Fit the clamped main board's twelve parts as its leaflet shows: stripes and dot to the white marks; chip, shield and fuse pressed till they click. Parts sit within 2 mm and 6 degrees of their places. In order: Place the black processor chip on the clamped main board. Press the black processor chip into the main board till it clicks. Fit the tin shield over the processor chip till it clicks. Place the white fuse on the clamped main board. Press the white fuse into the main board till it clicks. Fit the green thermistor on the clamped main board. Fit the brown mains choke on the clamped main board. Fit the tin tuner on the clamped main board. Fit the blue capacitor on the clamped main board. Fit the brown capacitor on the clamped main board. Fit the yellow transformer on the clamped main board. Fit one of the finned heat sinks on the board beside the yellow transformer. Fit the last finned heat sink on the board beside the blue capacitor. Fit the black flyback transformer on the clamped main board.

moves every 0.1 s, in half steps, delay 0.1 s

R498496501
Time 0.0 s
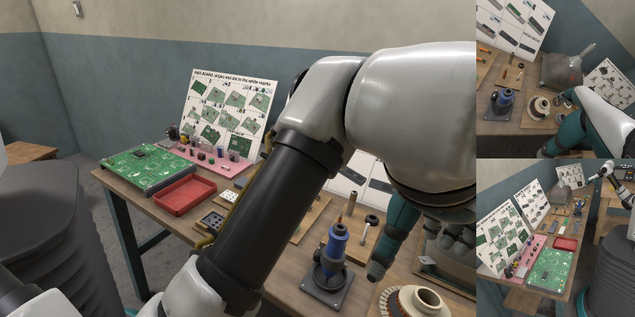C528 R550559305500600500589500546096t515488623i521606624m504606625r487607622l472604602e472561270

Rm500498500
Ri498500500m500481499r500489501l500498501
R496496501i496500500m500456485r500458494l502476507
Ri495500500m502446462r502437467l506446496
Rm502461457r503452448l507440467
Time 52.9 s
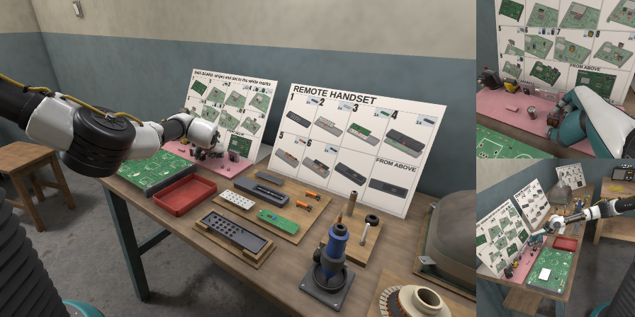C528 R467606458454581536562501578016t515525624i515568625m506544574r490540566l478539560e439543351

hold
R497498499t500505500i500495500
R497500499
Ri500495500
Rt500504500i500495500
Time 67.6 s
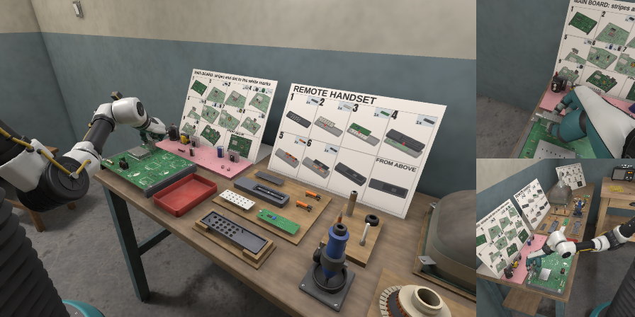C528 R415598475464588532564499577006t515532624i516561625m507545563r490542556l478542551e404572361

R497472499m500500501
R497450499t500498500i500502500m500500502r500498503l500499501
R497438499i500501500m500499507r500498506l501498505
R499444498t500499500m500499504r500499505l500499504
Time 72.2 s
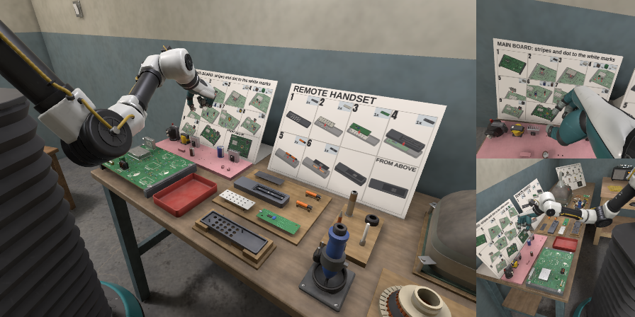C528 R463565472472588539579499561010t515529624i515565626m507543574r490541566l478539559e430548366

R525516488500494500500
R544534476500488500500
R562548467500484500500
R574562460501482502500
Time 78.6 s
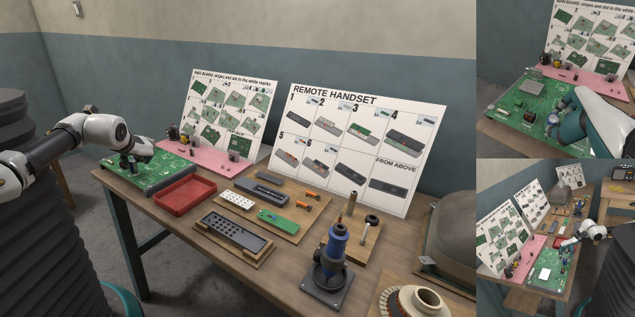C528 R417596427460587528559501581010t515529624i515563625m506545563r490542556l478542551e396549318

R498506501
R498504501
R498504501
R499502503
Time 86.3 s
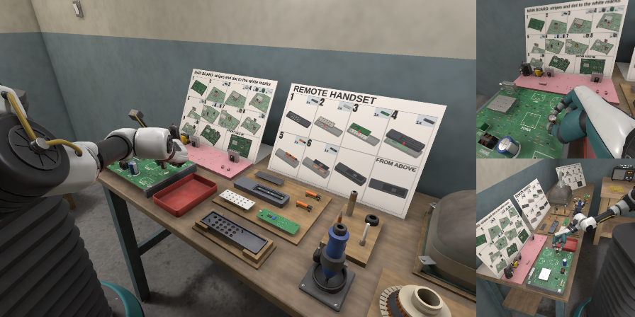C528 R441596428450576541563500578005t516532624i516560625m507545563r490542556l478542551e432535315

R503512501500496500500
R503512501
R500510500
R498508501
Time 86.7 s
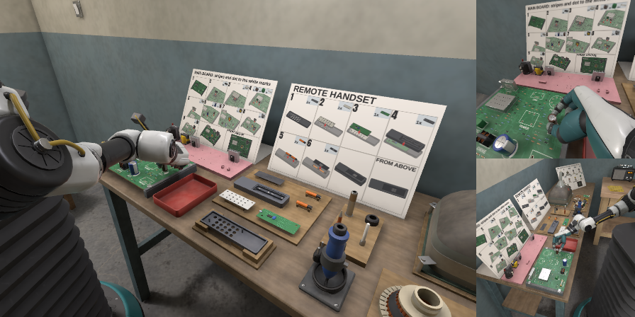C528 R441599428449576540562500579005t516532624i516560625m507545563r490542556l478542551e432536316

R498506501
R498508501
R498508501498500501500
hold
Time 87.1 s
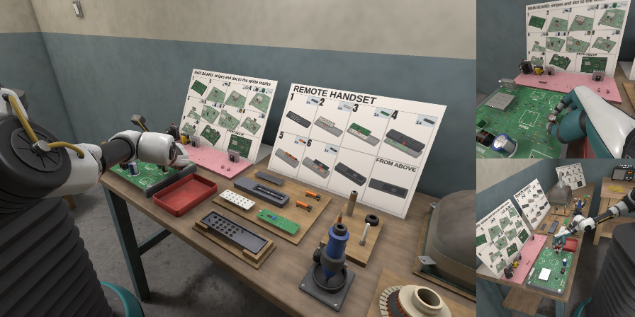C528 R441600428449576540561500579005t516532625i516560625m507545563r490542556l478542551e431536317

hold
R498498501
hold
hold
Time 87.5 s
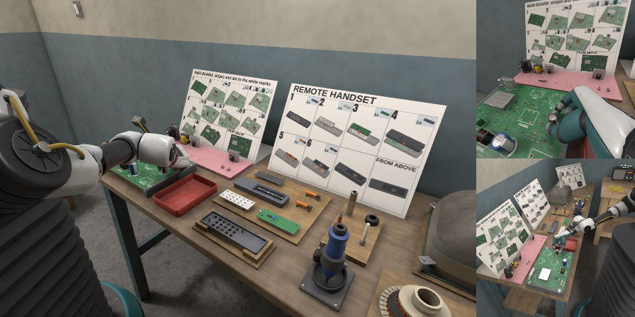C528 R441600428448576540561501579005t516532625i516560625m507545563r490542556l478542551e431536317

Rt500506498i500495498
R499496503t501500500i500499500
Rt500498500i500502500
R499494503t500496500i500504500
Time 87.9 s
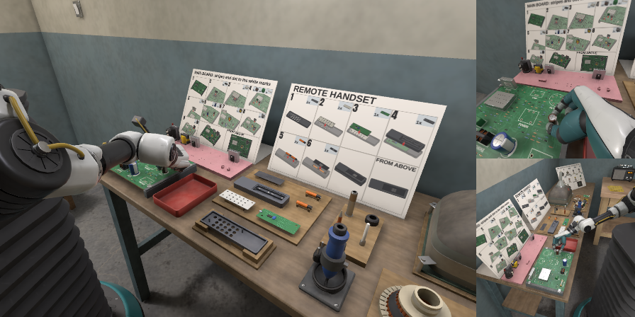C528 R441600428448576539561501579008t517530625i516561626m507545563r490542556l478542551e431536317

R499484503t499490500i500510500m500500502r500499502l500499501
R498474505t499489500i500512500m500500504r500499506l501497503
R501464523499500498500i499509500m500500506r500499505l500499504
R505460545496500495500t499497500m500500506l500499503
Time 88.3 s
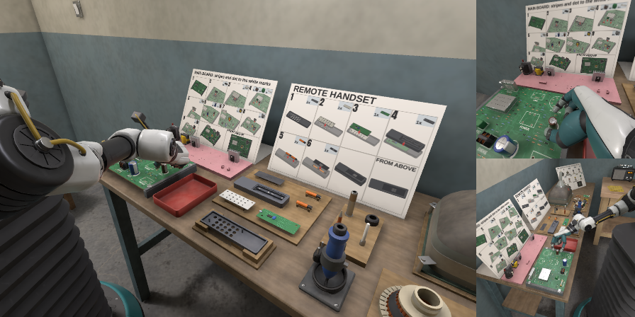C528 R441596430449576539561501579024t516520625i515573625m507545567r490541561l478540554e433535317

R511464575495500493500m500500505r500500502
R513474598494502491500m500499504r500500502l500500503
R516484610494502491500m500499503r500500502
R516490612492500490500r500500502l501501503
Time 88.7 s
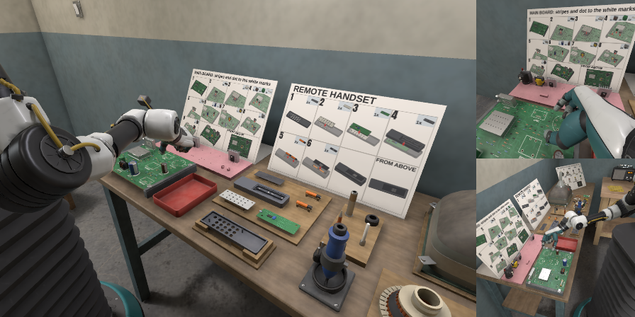C528 R444591448453580537562500578025t515519625i515575625m507544573r490541563l478540557e429546333

R516494610492500490500r500500502l501500502
R516494610494502490500r500500502
R514498611494502491500
R513500609494500491500r500500501
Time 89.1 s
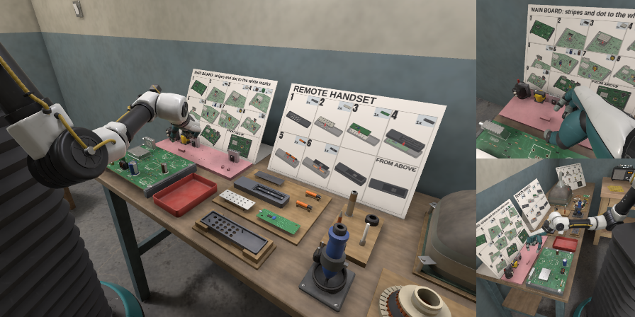C528 R448591470458584533562500578025t515519625i515575625m507544574r490540565l479540559e421553360

R512502601494500491500
R512506590494502491500
R508510564495502493500
R504510537498502494500
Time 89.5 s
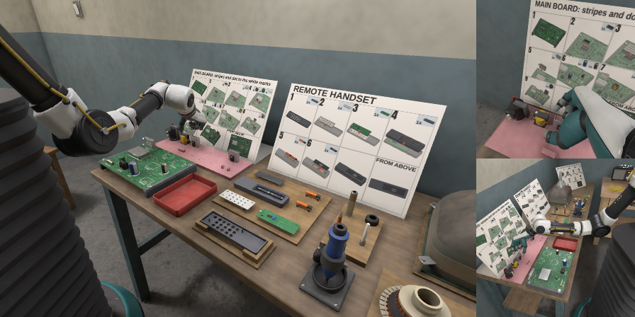C528 R450593489462587529562501578025t515519625i515575625m507544574r490540566l479540559e417550383

R503506512
hold
hold
R497496499
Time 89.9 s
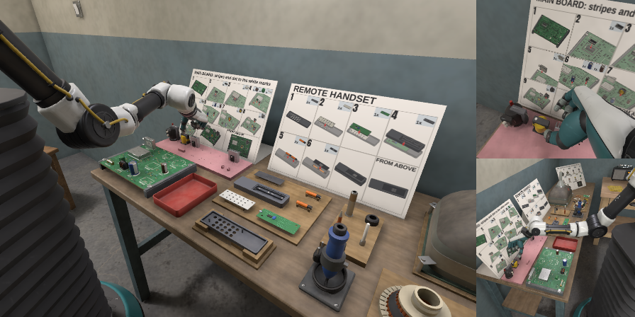C528 R451594490463588530562500578025t515519625i515575625m507544574r490540566l479540559e416550385

hold
hold
hold
R497496497
hold
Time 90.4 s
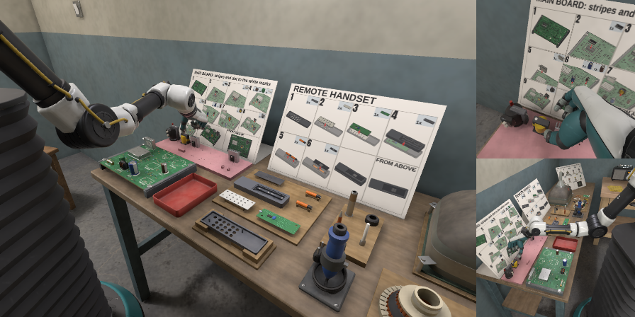C528 R450594490463588530563500578025t515519625i515575625m507544574r490540566l479540559e416550385

hold
hold
R492506501500498500500
R483518507
R477528513
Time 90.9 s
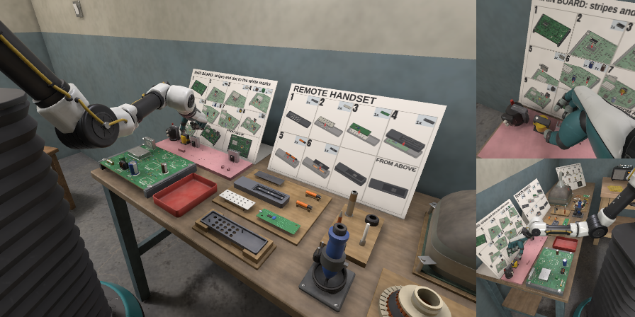C528 R449596491463588529562500579025t515519625i515575625m507544574r490540566l479540559e415550386

R476530516
R481524512499500498500
R486516508
R493506503
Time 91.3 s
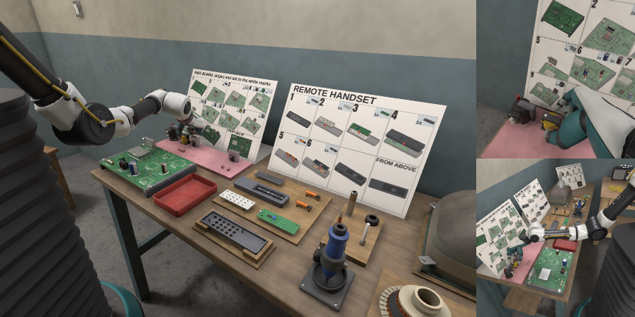C528 R445602493463588529562500579025t515519625i515575625m507544574r490540566l479540559e412550389

hold
hold
R498496501t500506500i500495500
R498498501
R498498501t500506500i500495500
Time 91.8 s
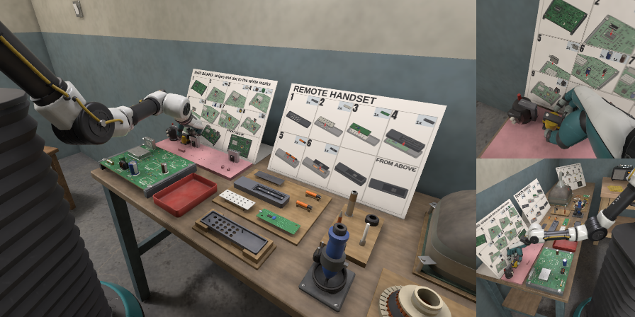C528 R445602494463588529562500579019t515523625i515571625m507544574r490540566l479540559e411550389

Rt500505500i500495500
Rt500502500i500495500
Rt500500499i500497500
Rt500509498i501492498r500500499
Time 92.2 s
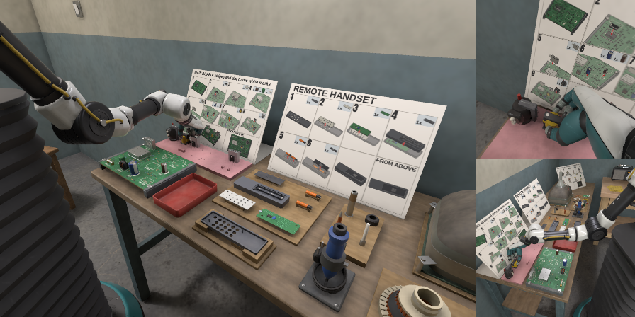C528 R445602494463588529562500579016t515525625i515568626m507544574r490540566l479540559e411550389

R497496499t501517496i502486496m500500497r500500497l500500498
R497486499t502522494i503481494l501500497
R496478495i503481494m500500497r500500497
R490470476t502521493i503480493m500500497r500500497l501501498
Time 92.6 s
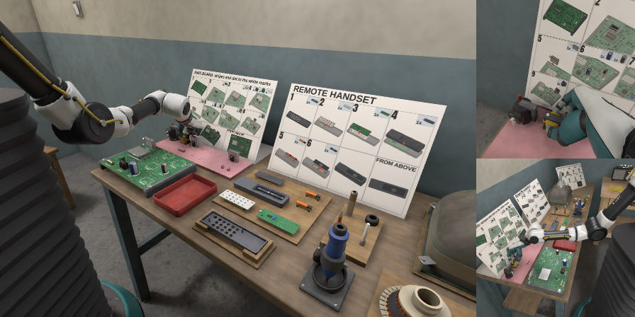C528 R445601494463588529562500579013t515528624i515567625m507544571r490540563l479540557e411550389

R483470453m500500497l500500498
R476470428m500500497r500500497l500500498
R471474410
R467478401t502520494m500500497r500501497l500501498
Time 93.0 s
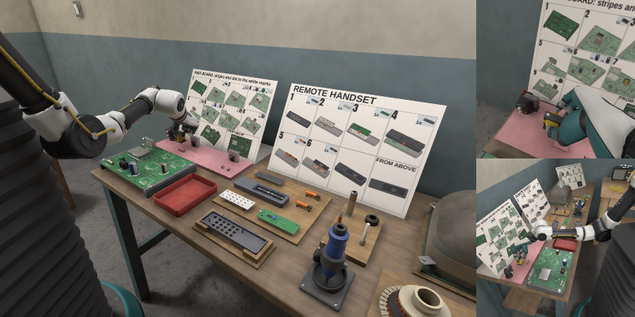C528 R441596481464589529562500578012t515528624i515567625m507544567r490540559l479540554e410555374

R465480400
R464484398m500500497r500501498l500501498
R464486398
R467488399
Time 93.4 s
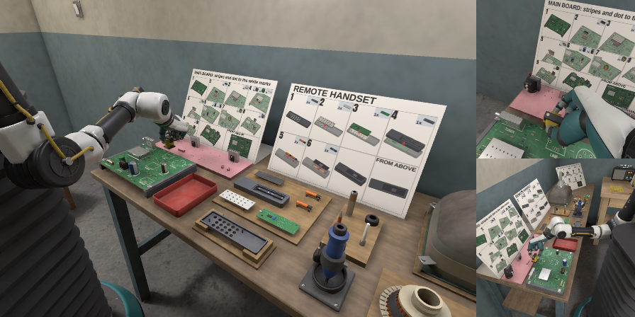C528 R435592460464589529562500578012t515528624i515567625m507544564r490541557l478541552e408557352

R465490402m500501499r500501499l500501499
R470496413500498500500
R474504429
R482510455
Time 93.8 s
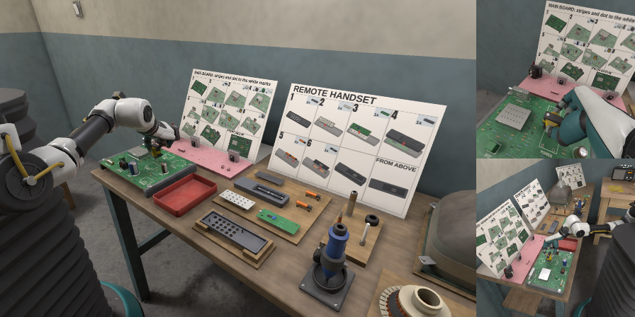C528 R429592442464589529562499579013t515528624i515567625m507545563r490542556l478542551e407553332

R491512478
R496508495
hold
hold
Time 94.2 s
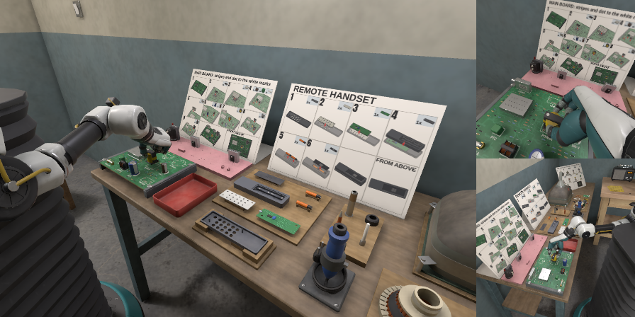C528 R428594439463588529562500579013t515528624i515567625m507545563r490542556l478542551e406552329

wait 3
R499498503
R500498504
hold
hold
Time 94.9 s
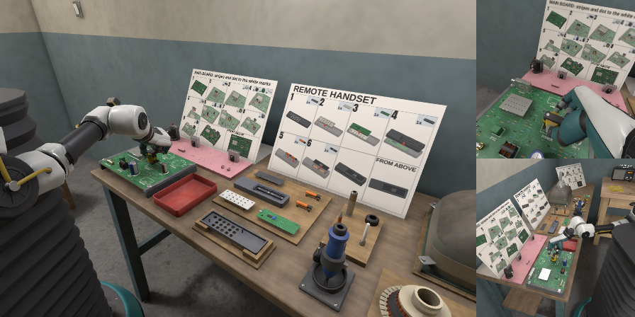C528 R428594439463588529562500579013t515528624i515567625m507545563r490542556l478542551e406553329

hold
R498506501500496500500
R498512501500492500500
R498512501
R498508501
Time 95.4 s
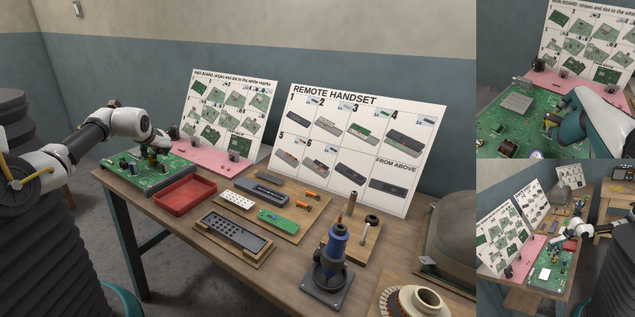C528 R428596439462588528559500581013t515528624i515567625m507545563r490542556l478542551e407552329

R498506501
R498506501
R498504501
R498504501
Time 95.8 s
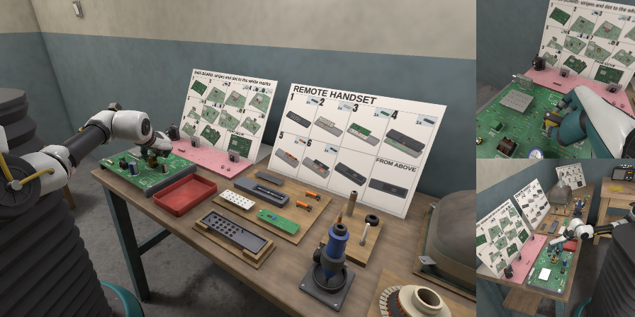C528 R428598439462588528559500581013t515528624i515567625m507545563r490542556l478542551e406553329

hold
hold
Rt501516496i503485496r500501500
R498498501t500505499i501495499
Rt500499500i500501500r500499500
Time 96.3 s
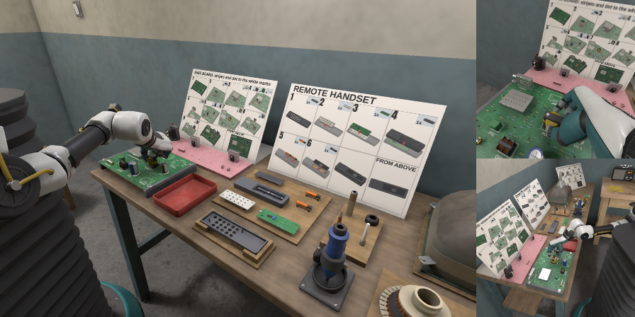C528 R428598439462588528559500581014t515527624i515567625m507545563r490543556l478542551e407553329

R499496503t500497500i499503500r500499500
R499486503t500495500i500504500
R499472503t500492500i500507500m500499505r500499504l501498502
R505452507503500501500t500494500i500504500m500498507l500499503
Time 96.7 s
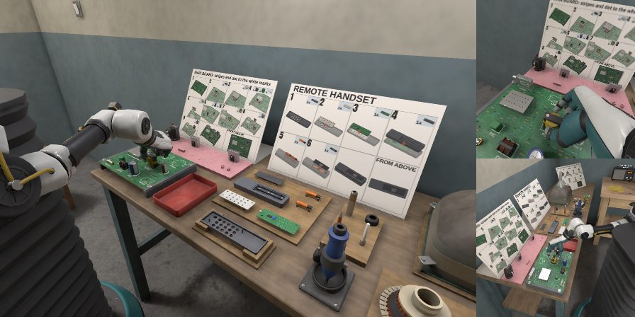C528 R428596439462588528559500581022t515522625i515573625m507544564r490541557l478542552e407552329

R511438517503500503500t500497500m499499507r500499507l500499504
R527448536504502505500m499500506l500499503
R544470558505502507500r500500504l501498504
R559492573505502507500l501499504
